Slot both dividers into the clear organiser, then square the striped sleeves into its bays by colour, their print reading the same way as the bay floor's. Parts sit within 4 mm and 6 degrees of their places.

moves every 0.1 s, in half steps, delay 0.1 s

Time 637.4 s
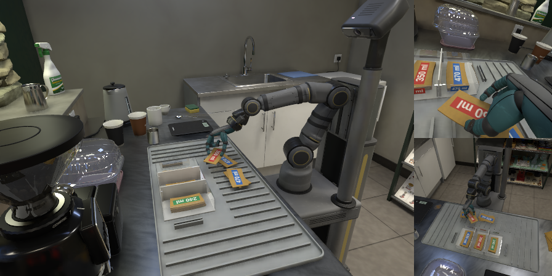C524 R504608466481588457410502544025t513514605i513566605m506537556e616562485

R434482413503562499500t500506499i500494500m500500499
R435494415503558499500t500507499i500492499m500500498
R441500421503552499500t500508499
R447498431500544500500t500509499i501491499m500500498
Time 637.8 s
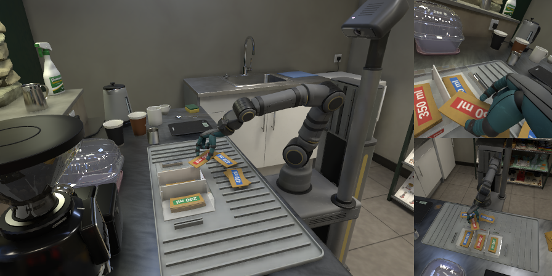C524 R492605452469590469432502573025t513514604i513565605m506537555e604560472

R454492439499540502500m500501498e424508455
R460492445499536502500e444530420
R458500444500538500500e446550392
R452506439501540498500
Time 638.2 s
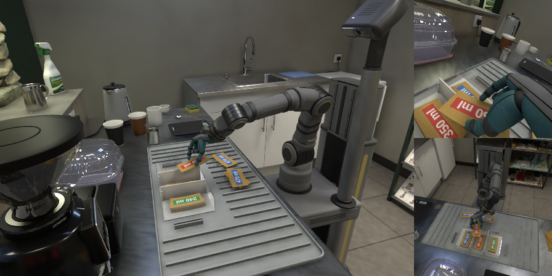C524 R485603442462590478451501587025t513514605i513565606m506538553e590561464

R452508443502538497500
R460508452502530497500
R472506468501520498500
R486502485500510500500
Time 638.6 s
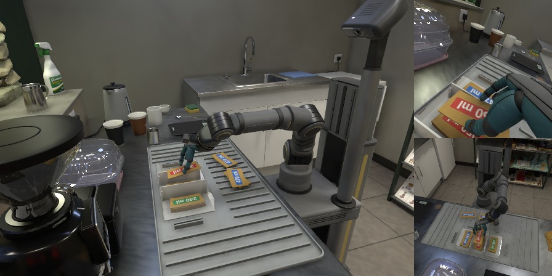C524 R477604433460591487471500596025t513514605i513566606m506538553e578573447

hold
Rt500506499i500494499
R499500502t500503499i500497499m500499501
Rm500499502
Rm500499503
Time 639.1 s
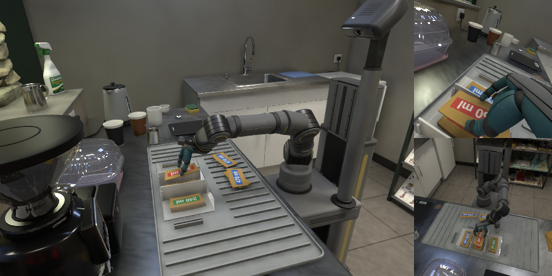C524 R476605431459590489474500596025t513514604i513566605m506538554e575576445

hold
Rt500504500i500496500
R500498504t500505500i500495500
Rt500506500i500494500
Rt500505500i500495500m500500499
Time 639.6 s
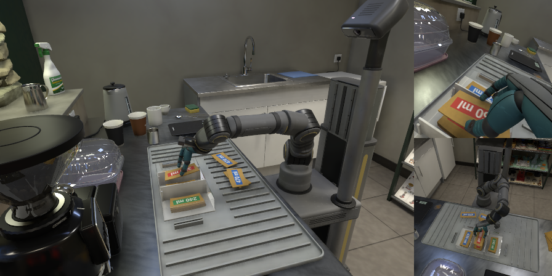C524 R476605431459590488474500596025t513514604i513566605m506537556e575576445

Rt500503500i500497500
Rm500500501
Rm500500501
R499502502500502500500
R497518501500504500500
R496536500498506499500
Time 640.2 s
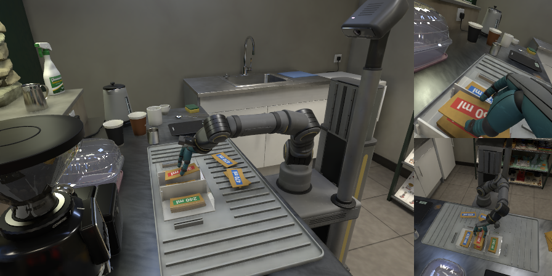C524 R476605432459590489474500596025t513514605i513565606m506537556e575575445

R496550500
R497554501
R500548500
R500540500
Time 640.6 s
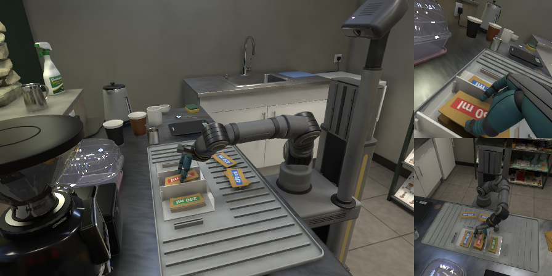C524 R476612431459591489476501597025t513514605i513565606m506537556e575577443

R500528500
R499518502
hold
Rm500500501
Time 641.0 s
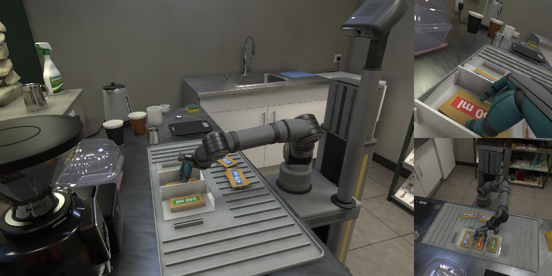C524 R476618431459591489476501597025t513514605i513565606m506537556e576578442

R499500502502500497500t500502500i500498500m500500502
R499500502503500495500t500499500i500501500m500500504
Rt500497500i500502500m500500505
hold
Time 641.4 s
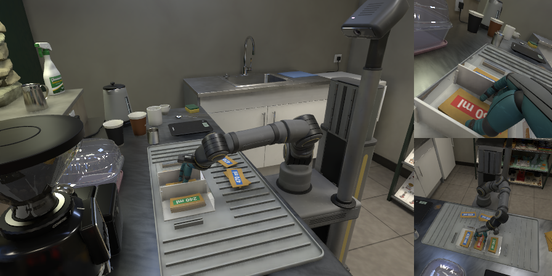C524 R476618431460591490476500597025t513514605i513566606m506537558e575579441

hold
R499498502498500499500
hold
Rt500498500
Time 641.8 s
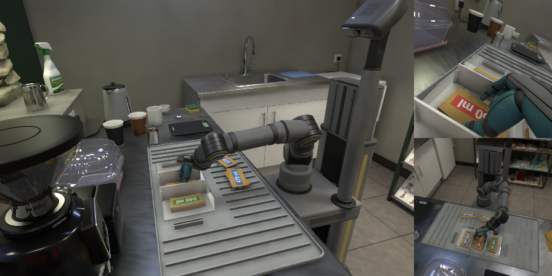C524 R476618431461592490476501597028t513512605i513567606m506537562e575579441

R499496502e497492505
R499486502e497482505
R499470502e498468503
R499454502t500499499e499456502
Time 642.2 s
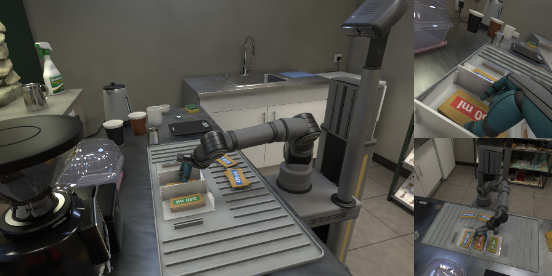C524 R476617431461592490476501597029t513511605i513567606m506537562e574578442

R499438502e499448502
R499436502e499446502
R499442502e500448500
R499448502t500501501e500448500
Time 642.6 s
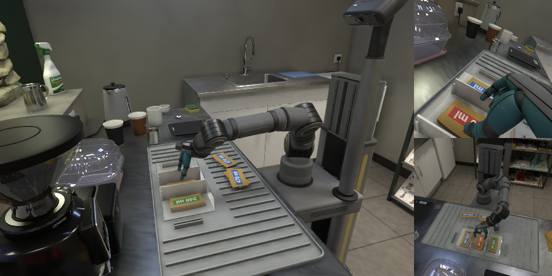C524 R476607431461592490476501597029t513510604i513567606m506537562e574570443

R499448502e500448500
R499448502e500448500
R499448502e500448500
R499448502e500448500
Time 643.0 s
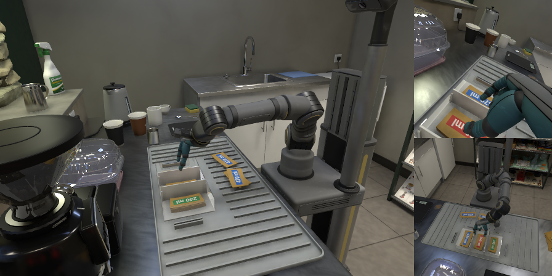C524 R476598431461592490476501597029t513511605i513567606m506537562e574561443

R499448502e500448500
R499452502e501450498
R499466502e502454497
R499482502
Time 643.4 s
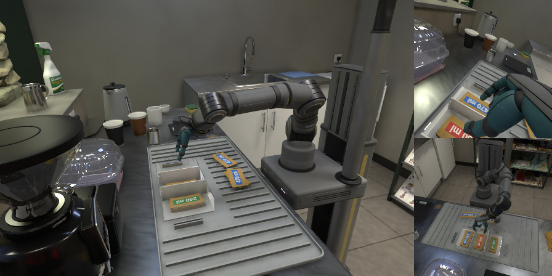C524 R476589431461592490476501597028t513511605i513567606m506537562e574552443

hold
hold
hold
R511504518500482500500t500498500i500502500
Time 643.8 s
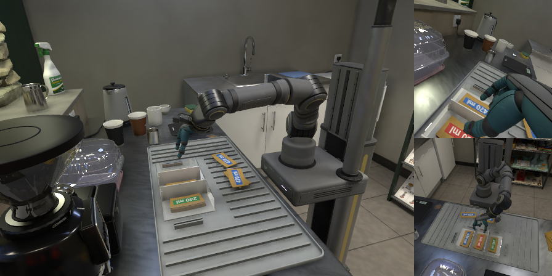C524 R476588431461592490476501597028t513511605i513567606m506537562e574548442

R523514536500464500500
R538524556500448500500i500502500
R546530565500438500500
R549534569500432500500e561422624
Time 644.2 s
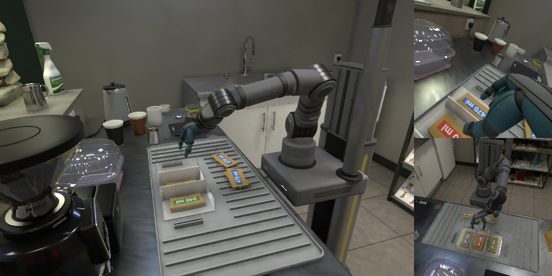C524 R480591437464591482457501590031t513510605i513569606m506537562e582542447

R549538569500430500500e546432638
R548544566501430498500e540454621
R549548564500430496500e540474592
R546542561499432497500e538484572
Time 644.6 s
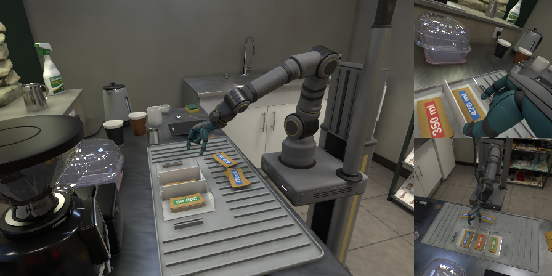C524 R488597448474591469424500565031t513510605i513569606m506537562e592530468

R542534560500436500500e528488569
R537530560499440502500e516490573
R536532559502442501500e506492575
R534532558502442501500
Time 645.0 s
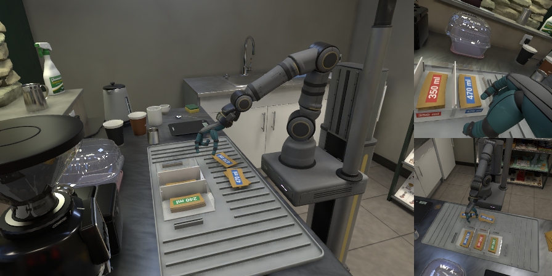C524 R497603457488591461405501532031t513510605i513569606m506537562e597527481

R538536558500438500500
R542540560500432500500
R541542562500430500500
R539538561499430502500
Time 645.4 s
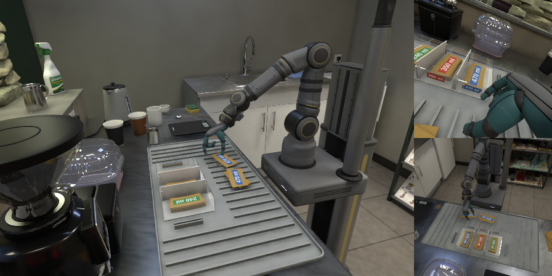C524 R504609467503591460400502495031t513510605i513569606m506537562e596527492

R535534556499436502500
R532530550499444502500
R525524537499456502500
R518518526500468500500
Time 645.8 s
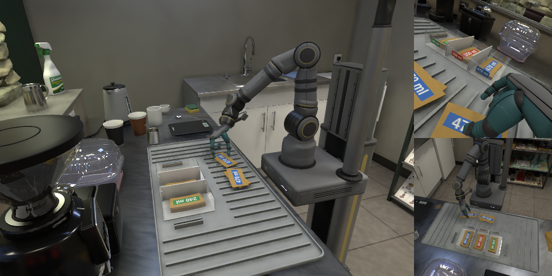C524 R511615476517591463408500460031t513510605i513569606m506537562e588527493

R510510515500482500500
hold
hold
R499500502
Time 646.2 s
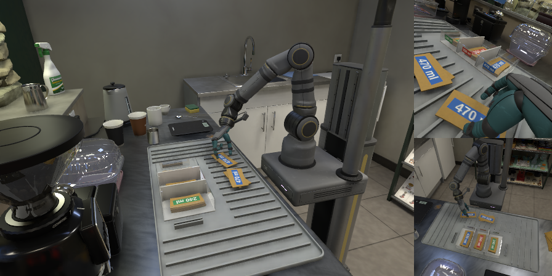C524 R513617479520591465413500450031t513510605i513569606m506537562e583527492

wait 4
R498502499
hold
hold
hold
R500508500501500498500
